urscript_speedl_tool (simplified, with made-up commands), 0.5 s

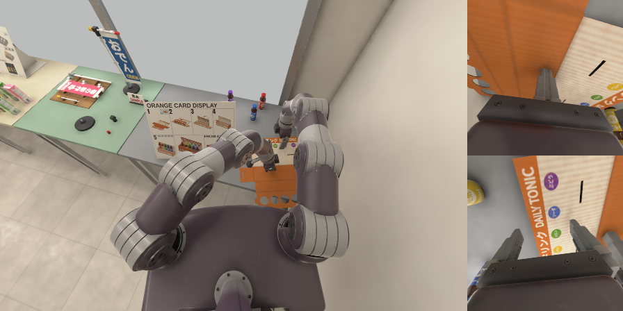R 247 814 564, 0 100 -3, 9 -3 -100, 94. L 195 846 405, 34 94 2, -6 0 100, 0. Base. Camera 865, 0 87 49, 100 0 0

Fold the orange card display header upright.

right: speedl(in_tool([0.000, 0.038, 0.041, 0.00, 0.00, 0.04]), a=5)
right: rq_move(0)
left: speedl(in_tool([0.014, -0.035, 0.016, 0.00, 0.00, 0.00]), a=5)
left: rq_move(254)
set_base([0.000, 0.000, 0.000])
